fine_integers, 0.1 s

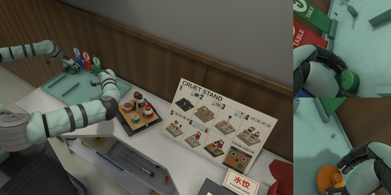R 616 -108 835, -1 0 -100, 87 49 0, 36, tips 13 15 104, 17 64 105, 3 63 105. L 604 213 819, 0 0 -100, -57 82 0, 55, tips 13 -6 105, 18 -73 105, 3 -73 105. Base. Camera -26 -790 1765, 56 38 -74, 57 -82 0
61617,-10783,83468,-15817,-27092,38,3606,1274,1507,10388,1743,6403,10491,305,6343,10494,60396,21350,81889,-9305,29963,-25,5469,1253,-555,10466,1773,-7283,10536,318,-7284,10491,0,0,0

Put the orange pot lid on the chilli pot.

61597,-10735,83417,-15819,-27101,45,3331,1274,1707,10388,1743,6203,10491,305,6143,10494,60408,21347,81903,-9304,29959,-18,5051,1253,-855,10466,1773,-6983,10536,318,-6984,10491,1,-12,1
